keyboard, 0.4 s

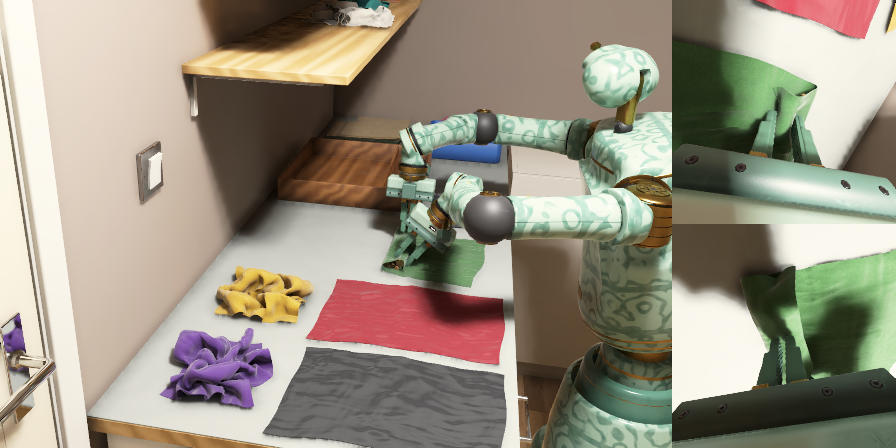R 193 694 1620, -5 99 -16, 97 1 -24, 6. L 177 717 1500, -55 82 13, -80 -57 19, 21. Base. Camera 740, 1 39 92, 100 -3 0

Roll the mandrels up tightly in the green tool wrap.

R> f3 w1 z2 L> x6
